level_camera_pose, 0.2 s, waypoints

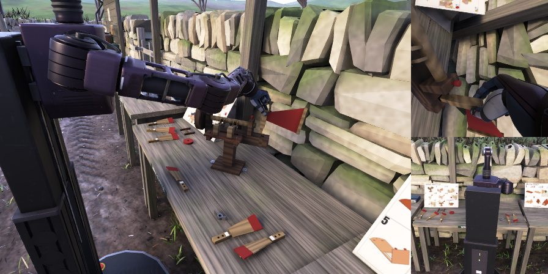R 251 318 883, 55 80 -24, 40 0 91, 12, tips 12 27 105, 20 51 105, 7 52 105, -9 36 47, -18 35 43. Base. Camera 617, 1 44 90, 100 -3 0
R563580471555580476540500591012t500500500i500500500m500500500r500500500l500500500 B500500500

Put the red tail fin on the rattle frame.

R563580471559577474541499591000t503526489i498488496m497485493r500499499l501499501
